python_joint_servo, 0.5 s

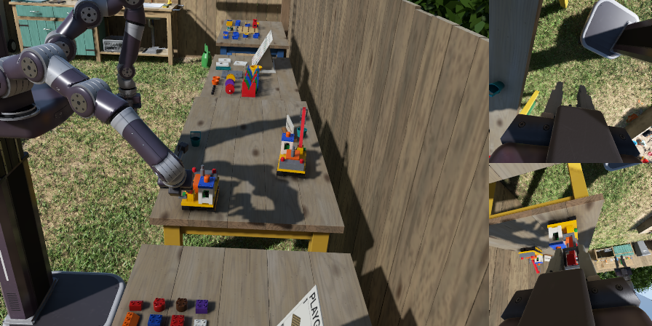R joints 24 69 34 27 -136 -76 -133, 549 -238 990, 3 72 -69, -100 4 0, 31. L joints 20 43 13 139 0 -15 -98, 269 266 982, -1 0 -100, -98 -22 1, 30. Torso joints 879. Base. Camera 731 -1386 1677, 1 89 -46, 100 1 4
right.servo_j([0.413, 1.196, 0.601, 0.464, -2.374, -1.333, -2.315])
right.gripper.move(0.031)
left.servo_j([0.356, 0.756, 0.235, 2.419, 0.002, -0.266, -1.707])
left.gripper.move(0.030)
torso.move(0.879)
base.move(0.000, 0.000, 0.000)

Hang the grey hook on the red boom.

right.servo_j([0.412, 1.244, 0.579, 0.443, -2.373, -1.329, -2.319])
right.gripper.move(0.000)
